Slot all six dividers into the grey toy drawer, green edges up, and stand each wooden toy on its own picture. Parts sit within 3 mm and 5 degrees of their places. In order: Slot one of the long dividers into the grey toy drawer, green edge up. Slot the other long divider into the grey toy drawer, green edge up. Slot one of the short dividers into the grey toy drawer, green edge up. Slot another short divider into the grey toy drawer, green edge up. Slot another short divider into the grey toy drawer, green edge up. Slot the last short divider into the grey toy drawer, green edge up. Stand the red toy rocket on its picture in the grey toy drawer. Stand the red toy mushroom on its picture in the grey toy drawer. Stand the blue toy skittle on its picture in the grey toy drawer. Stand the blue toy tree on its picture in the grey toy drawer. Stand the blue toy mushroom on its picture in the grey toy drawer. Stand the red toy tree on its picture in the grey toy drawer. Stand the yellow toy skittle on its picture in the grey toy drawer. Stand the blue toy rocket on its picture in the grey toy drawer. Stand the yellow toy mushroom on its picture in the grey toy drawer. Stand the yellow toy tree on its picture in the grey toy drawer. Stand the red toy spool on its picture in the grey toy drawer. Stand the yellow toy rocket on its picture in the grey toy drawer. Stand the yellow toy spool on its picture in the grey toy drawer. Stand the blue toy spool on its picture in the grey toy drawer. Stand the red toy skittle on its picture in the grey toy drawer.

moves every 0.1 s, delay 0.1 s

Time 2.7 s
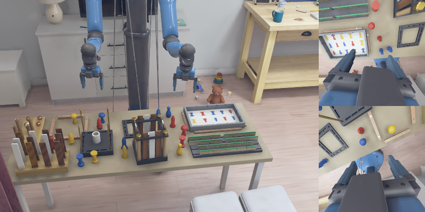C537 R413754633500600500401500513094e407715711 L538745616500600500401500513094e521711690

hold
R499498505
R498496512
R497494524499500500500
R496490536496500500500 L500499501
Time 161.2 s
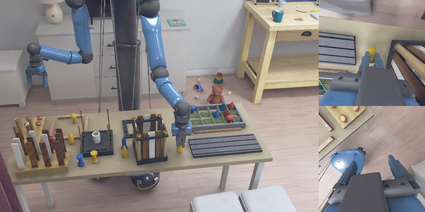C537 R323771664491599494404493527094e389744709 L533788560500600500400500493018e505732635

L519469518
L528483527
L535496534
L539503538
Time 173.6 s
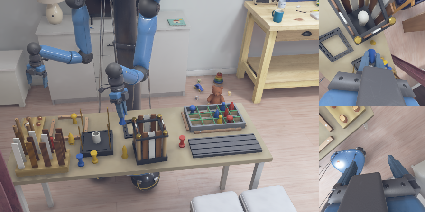C537 R323771664491599494404493527094e389744709 L461750569515594468457477413020e478739649

L514466502488499502500
L525462507486500501500
L538469513489500499500
L547481517493499497500
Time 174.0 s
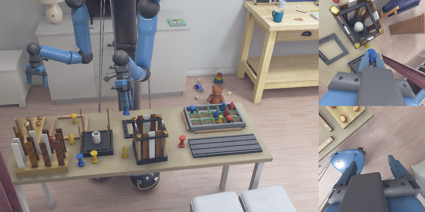C537 R323771664491599494404493527094e389744709 L471736572514586452458461418020e481741654

L550495519498498495500
L551504520502498494500
L551509520505499493500
L550511521506499493500
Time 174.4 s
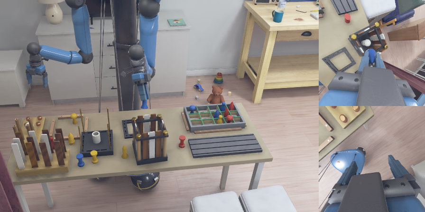C537 R323771664491599494404493527094e389744709 L493736581522585453456465417020e488743663

L550512521507498494500
L551512522508498495500
L551512522508499496500
L550512522508499497500
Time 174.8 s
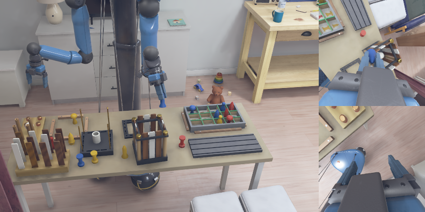C537 R323771664491599494404493527094e389744709 L512740589528588461456476414020e490744669

L550512521508499497500
L550513521508499498500
L550512522508500499500
L550512522508500500500
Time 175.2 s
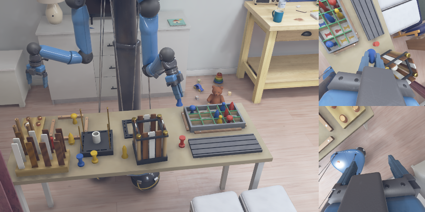C537 R323771664491599494404493527094e389744709 L534745599531591471456487411020e492744671

L549512521508499501500
L549512521507499501500
L549512521506500502500
L549512521506500503500
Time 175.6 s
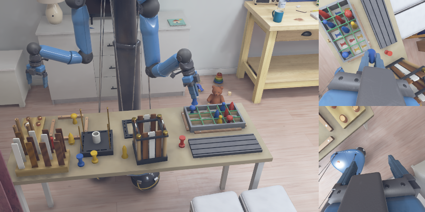C537 R323771664491599494404493527094e389744709 L555750609529594481456495410020e496744669

L549511521506500504500
L549511521505500504500
L549511521504500503500
L549512520502500502500
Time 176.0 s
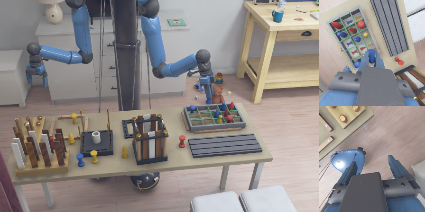C537 R323771664491599494404493527094e389744709 L576755618523596488456499410020e507742665

L549512520501499501500
L549512520
L549515519
L547519518
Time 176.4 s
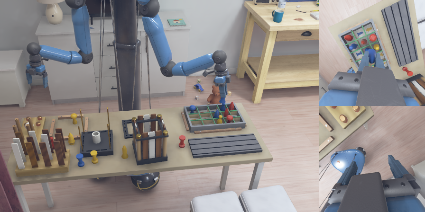C537 R323771664491599494404493527094e389744709 L600761628522597490457500410020e521738664

L543526517
L538532515
L529536511
L519536506
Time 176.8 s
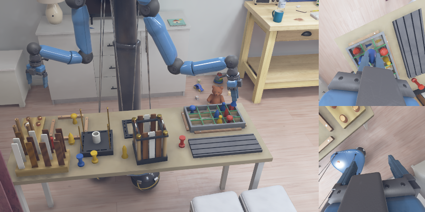C537 R323771664491599494404493527094e389744709 L615772635522597490457500410020e528735665

L509529503
L503520501
L500512500
L499505499
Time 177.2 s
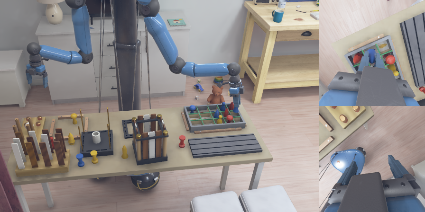C537 R323771664491599494404493527094e389744709 L619783636522597490457500410020e530734665

L500502499
L500501500
hold
hold
L499504500
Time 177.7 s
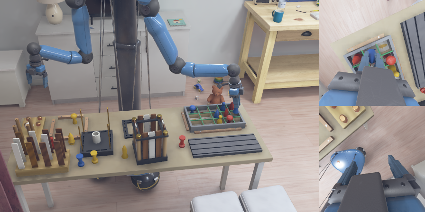C537 R323771664491599494404493527094e389744709 L619784636522597490457500410020e530734665

L498510500
L499517500
L499522499
L500520499
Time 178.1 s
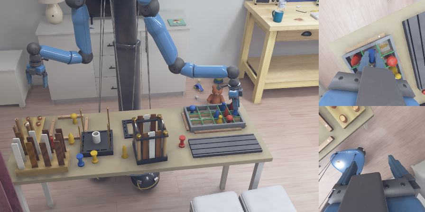C537 R323771664491599494404493527094e389744709 L619790636522597490457500410020e529734665

L500515500
L500509500
L500504501
hold
